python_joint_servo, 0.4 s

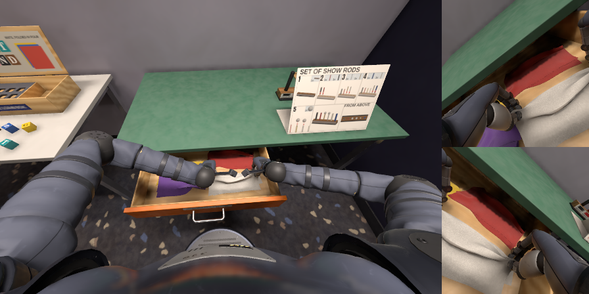R joints 41 52 -84 115 13 -63 80, 435 -190 716, -5 0 -100, 100 2 -5, 0, tips 16 37 124, 23 52 126, 5 52 126, -12 47 122, -27 49 109. L joints 70 19 -119 106 22 -72 116, 430 17 716, -4 -6 -100, -100 -2 5, 0, tips 16 -42 123, 22 -55 126, 4 -55 125, -12 -49 122, -27 -51 109. Torso joints 678. Base. Head -3 54. Camera 123 -4 1380, 58 -3 -81, -5 -100 0
right.servo_j([0.718, 0.912, -1.473, 2.011, 0.222, -1.104, 1.392])
right.gripper.move(0.000)
right.move_thumb(0.016, 0.037, 0.124)
right.move_index(0.023, 0.052, 0.126)
right.move_middle(0.005, 0.052, 0.126)
right.move_ring(-0.012, 0.047, 0.122)
right.move_little(-0.027, 0.049, 0.109)
left.servo_j([1.216, 0.330, -2.074, 1.856, 0.386, -1.260, 2.026])
left.gripper.move(0.000)
left.move_thumb(0.016, -0.042, 0.123)
left.move_index(0.022, -0.055, 0.126)
left.move_middle(0.004, -0.055, 0.125)
left.move_ring(-0.012, -0.049, 0.122)
left.move_little(-0.027, -0.051, 0.109)
torso.move(0.678)
base.move(0.000, 0.000, 0.000)
head.move(-0.053, 0.947)

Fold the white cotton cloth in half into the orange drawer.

right.servo_j([0.714, 0.856, -1.460, 1.894, 0.189, -1.043, 1.382])
right.move_thumb(0.018, 0.059, 0.115)
right.move_index(0.020, 0.039, 0.121)
right.move_middle(0.005, 0.045, 0.122)
left.servo_j([1.190, 0.316, -2.068, 1.744, 0.346, -1.192, 2.004])
left.move_thumb(0.018, -0.059, 0.116)
left.move_index(0.020, -0.044, 0.121)
left.move_middle(0.004, -0.049, 0.122)
